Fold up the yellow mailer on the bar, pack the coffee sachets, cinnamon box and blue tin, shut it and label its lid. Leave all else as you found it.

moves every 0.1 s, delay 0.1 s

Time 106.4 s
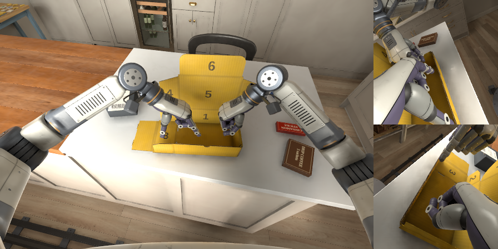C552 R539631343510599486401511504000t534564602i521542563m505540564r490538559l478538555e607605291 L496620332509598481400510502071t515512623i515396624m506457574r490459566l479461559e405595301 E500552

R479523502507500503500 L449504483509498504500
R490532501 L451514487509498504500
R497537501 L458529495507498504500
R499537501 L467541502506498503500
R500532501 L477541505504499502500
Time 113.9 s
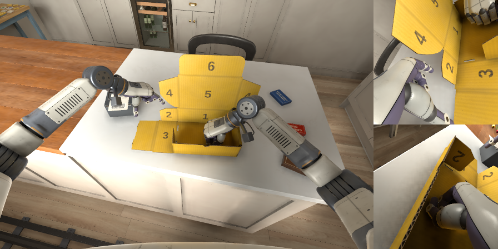C552 R529655344505600494400505506000t534566601i521542564m505540564r490538559l478538555e600615286 L467635374510599505412512453072t515512623i515394623m506457574r490460566l479461559e396595294 E500552

L500507477
L498502471502500501500
Rt499489510 L504502469504500502500i500501501
L513502471507500503500
L521502474509500504500
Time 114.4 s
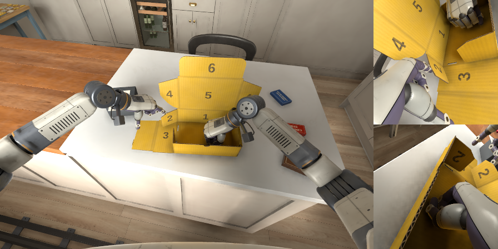C552 R529655344505600494400505506000t534565601i521542564m505540564r490538559l478538555e601615286 L470638361508599510412512454072t515512623i514393623m506457574r490460566l479461559e390597287 E500552

L528501481510500504500i501502501
L532501488511499504500
L533501498511499502500i502500500
L532502506511500500500
L527502514510500499500
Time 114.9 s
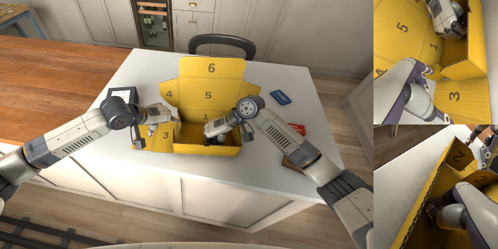C552 R529655344505600494400505506000t534566601i521542563m505540564r490538559l478538555e601615286 L483638354503596528412516455070t515512623i515398625m506457574r490460566l479461559e392602285 E500552

L521504517509500499500i501494498
L515504519507500500500
L509504516505500500500t500498501i499494498
L500501503500500500500
L492499489495500500500t500495502i499499500
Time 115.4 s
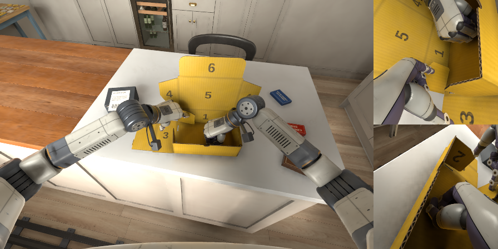C552 R529655344505600494400505506000t534566601i521542563m505540564r490538559l478538555e600615286 L492639362504592540412522457070t515511623i516396625m506457574r490460566l479461559e400607288 E500552

L485496484491500501500t500487503i499512503m500500499r500500499l500500499
L480496488490500501500t500476504i500524505m500500497r500500497l500500497
L478497496490500500500t501465501i501536503
L478498501491501500500t501473499i501527500m500500497r500500497l501499497
L479495503493503500500t502473495i502526496m500500497r500500497l501499498
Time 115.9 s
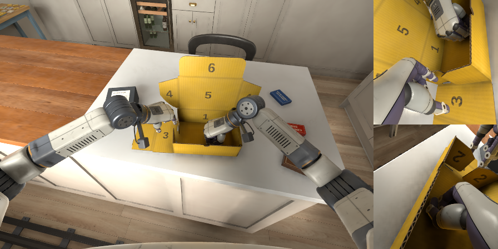C552 R529655344505600494400505506000t534566601i521542563m505540564r490538559l478538555e601615286 L483637355503596526412515455023t516480627i516426629m506457571r490460563l479460557e394603286 E500552

L480493502495506499500t499523498i499474497m500500504r500500503l500501503
L480495502496508498500i498469498l500501504
Rt500489510 L480499501496509498500t499525499i498475498
L482502501496510498500t500508498i500496498
L483504500496511497500t500494500i500506501m500499499
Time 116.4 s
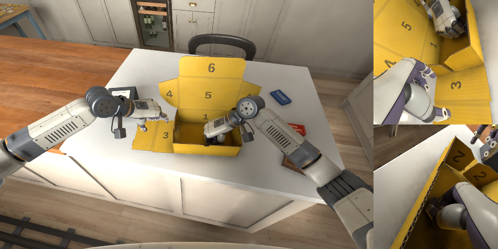C552 R529655344505600494400505506000t534565601i521542563m505540564r490538559l478538555e601615286 L473635354508598518408514465048t515496625i515409625m506457574r490460566l479461559e387596284 E500552

L482505501496511496500t501478497i501521500m500500497r500499498l500500498
L482506500496510496500t500498495i500504493m500499500r500499500l500500501
L483507500497510497500t500504492m500500501r500500501l500500501
L483508500497511497500i499492492
L483508501496511496500t500500492i500500492
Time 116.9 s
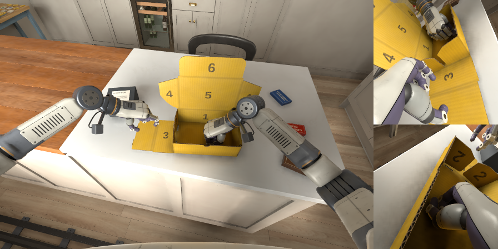C552 R529655344505600494400505506000t534565601i521542563m505540564r490538559l478538555e601615286 L464637353516598510403518481038t515489618i515417619m506456574r490460566l478461560e385595282 E500552

L484509500496511496500t500496491i500503492
L485511500497510497500t500494492i500504493
L486514501498509497500t500495497i500503500
L490519501498506498500t501488497i502512498m500500498r500500498l501500498
L495521501t500497499i500503499m500501500r500500499l501500500
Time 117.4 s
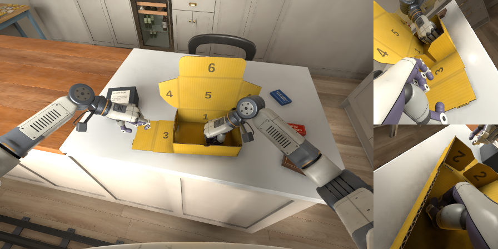C552 R529655344505600494400505506000t534565601i521542563m505540564r490538559l478538555e601615286 L457643352524597502403524497030t516484609i515422611m506456574r490460566l478461560e386597282 E500552

L499515502t500492498i501509496m500500498r500500498l500500498
L500507502t500504499i500496498m500500501r500500501l500500501
hold
hold
hold
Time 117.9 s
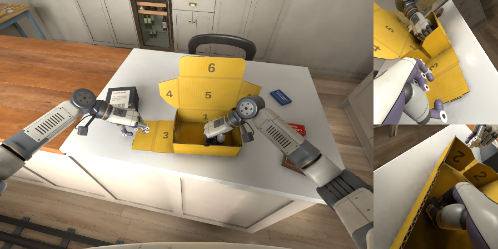C552 R529655344505600494400505506000t534565601i521542563m505540564r490538559l478538555e600615286 L456647352524597501403524498026t516481606i516425607m506457574r490460566l479461559e388599282 E500552

hold
hold
L500501503
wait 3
L501509503e502500503
L502516503
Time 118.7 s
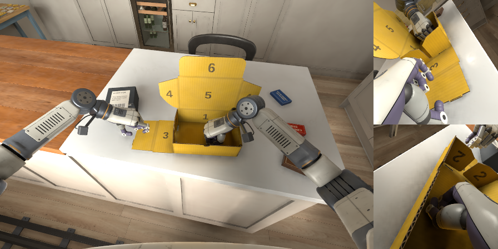C552 R529655344505600494400505506000t534565601i521542563m505540564r490538559l478538555e600615286 L456647352524597501403524498027t516482606i516424607m506457574r490460566l479461560e388599282 E500552

L502516503
L502511502
L505506501
L509504500
L509499501499501500500
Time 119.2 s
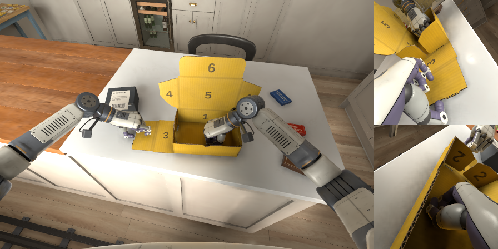C552 R529655344505600494400505506000t534565601i521542563m505540564r490538559l478538555e601615286 L457652353524597501403524498027t516482606i516424607m506457574r490460566l479461560e389600283 E500552

L507493501
L508486501
L509481501
L512479500
Rt499491510 L516478500t500496498
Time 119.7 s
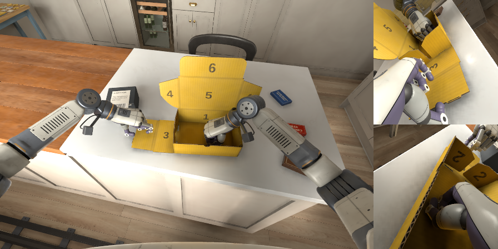C552 R530655344505600494400505506000t534565601i521542563m505540564r490538559l478538555e601615286 L459648353523597501403523498030t516485608i516424607m506457574r490460566l479461560e390599284 E500552

L520479500
L523481499
Rt500491509 L521488499t500496498
L515496500
Rt500491509 L501504501
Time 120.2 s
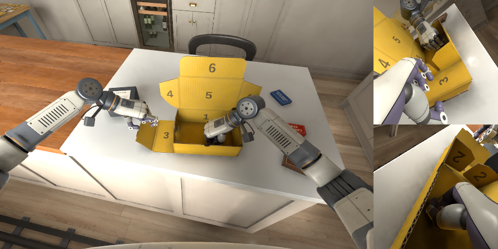C552 R530655344505600494400505506000t534565602i521542563m505540564r490538559l478538555e601615286 L466637353523597501403523499027t516482606i516424607m506457574r490460566l479461560e390596287 E500552

Rt500491509 L488512502t500499500
L479522503e495502492
L478528503t500501500e496503492
L483531503t500501500
L490530503t500502501
